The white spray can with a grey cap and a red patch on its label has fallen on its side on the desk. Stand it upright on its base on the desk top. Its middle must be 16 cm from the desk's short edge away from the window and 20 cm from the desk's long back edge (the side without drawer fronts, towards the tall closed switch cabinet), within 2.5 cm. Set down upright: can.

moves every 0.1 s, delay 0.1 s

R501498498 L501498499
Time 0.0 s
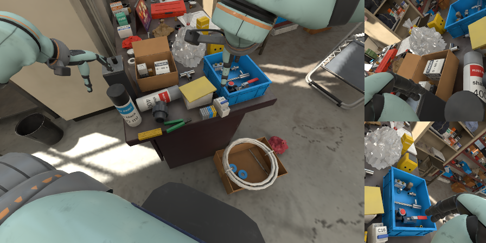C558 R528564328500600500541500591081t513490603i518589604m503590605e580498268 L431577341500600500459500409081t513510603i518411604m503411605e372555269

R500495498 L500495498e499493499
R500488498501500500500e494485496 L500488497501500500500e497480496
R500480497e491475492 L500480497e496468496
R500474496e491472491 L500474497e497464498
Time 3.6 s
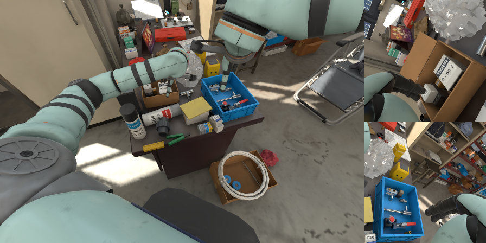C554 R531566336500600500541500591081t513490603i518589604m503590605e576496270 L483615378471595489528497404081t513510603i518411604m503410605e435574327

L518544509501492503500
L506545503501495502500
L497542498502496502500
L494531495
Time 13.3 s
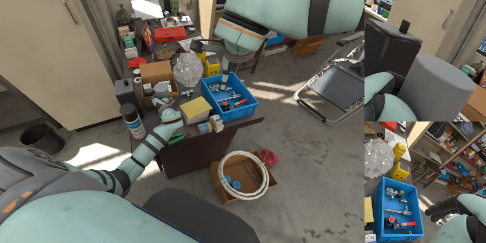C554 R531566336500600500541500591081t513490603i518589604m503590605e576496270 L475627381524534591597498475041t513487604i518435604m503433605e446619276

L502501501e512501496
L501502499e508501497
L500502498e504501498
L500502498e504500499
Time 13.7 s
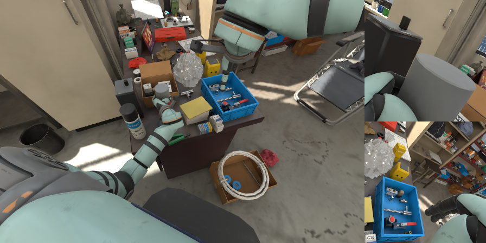C554 R531566336500600500541500591081t513490603i518589604m503590605e576496270 L476629382524532592597497475041t513487604i518435604m503433605e449620275

L500503498e504500499
L500504499e504500499
L500498500e500500501
hold
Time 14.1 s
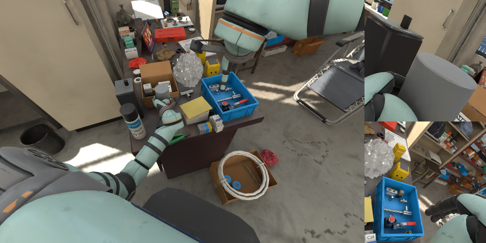C554 R531566337500600500541500591081t513490603i518589604m503590605e576496271 L476629382524532592597497475040t514487604i519435604m504433605e450620275

hold
hold
hold
hold
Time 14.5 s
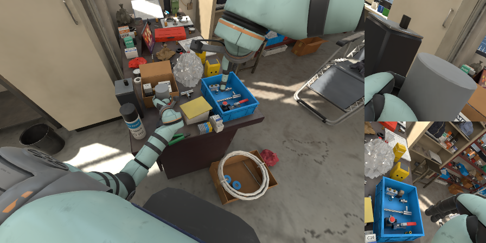C554 R531566337500600500541500591081t513490603i518589604m503590605e576496270 L476629382524532592597497475040t514487604i518435604m504433605e450620274

Lt502479496i499513498m500509497
Lt500495500i500503500m500502500
L500498499t500501500i500499500m500499500
Lt500501500i500499500m500499500
Lt500501500i500498500m500498500
Lt500501500i500498500m500498500
Lt500506500i500493500m500493500
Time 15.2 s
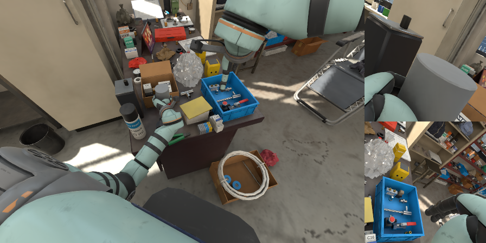C554 R531566337500600500541500591081t513490603i518589604m503590605e576496270 L476629382524532591597497475047t513491604i518432604m504430605e450620274

Lt500513500i500486500m500488500
Lt500515500i499488501m500490500
Lt500509500i499494501m500495500
Lt500501500
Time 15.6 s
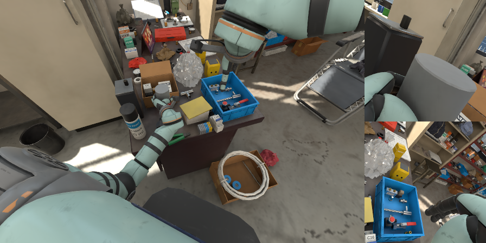C554 R531566337500600500541500591081t513490603i518589604m503590605e576496270 L476629382524532591597497475072t513504604i518419605m504420605e450620274

Li500501500
hold
Lt500499500
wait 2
Lt500503500i500497500m500497500
Lt500504500i500495500m500495500
Lm500496500
hold
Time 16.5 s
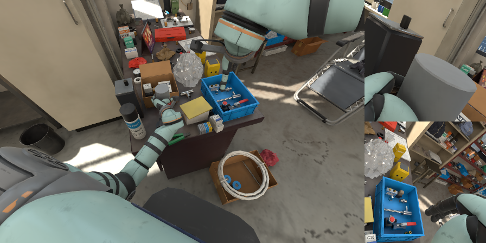C554 R531566337500600500541500591081t513490603i518589604m503590605e576496270 L476629382524532591597497475078t513506604i518415605m504416605e450620274

L500498497t500502500i500498500m500497500
L498496491t500504499i500496499m500495500
L496492483i500497499m500496500
L495485471
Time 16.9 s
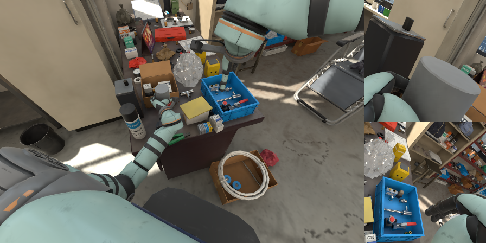C554 R531566336500600500541500591081t513490603i518589604m503590605e576496270 L475628379524532591597497475081t513509604i518412605m504411605e449620272

L496479463
L499473461501499500500e498502470
L503469461e500501473
L505468464e503500475
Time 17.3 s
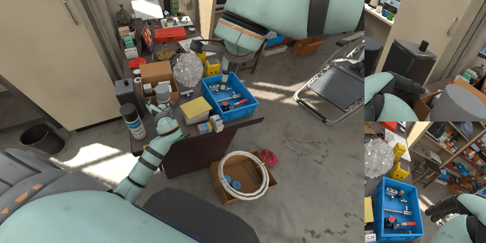C554 R531566337500600500541500591081t513490603i518589604m503590605e576496270 L474617362524532592597497476081t513510603i518411604m504411605e448622257

L504471469e499500484
L503479478e495500493
L502487486e497500497
L501493493
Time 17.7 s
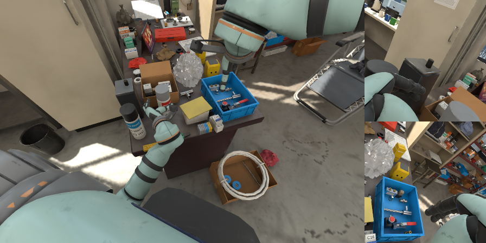C554 R531566337500600500541500591081t513490603i518589604m503590605e576496270 L475608352524532592597497476081t513510603i518411604m504411605e447622252

L501497498
hold
hold
hold
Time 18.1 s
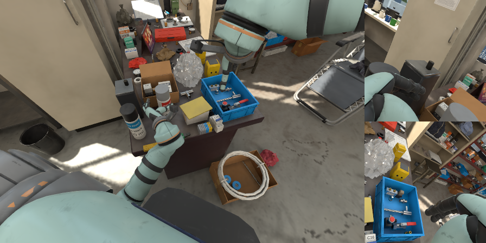C554 R531566337500600500541500591081t513490603i518589604m503590605e576496270 L476608351524532592597497476081t513510603i518411604m504411605e447622252

hold
hold
hold
hold
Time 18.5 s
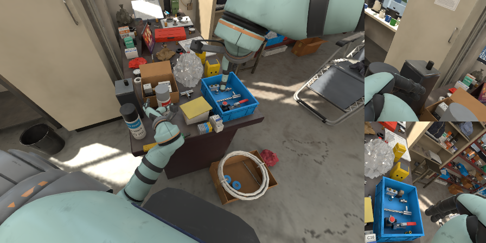C554 R531566337500600500541500591081t513490603i518589604m503590605e576496270 L476608351524532592597497476081t513510603i518411604m504411605e447622252

done
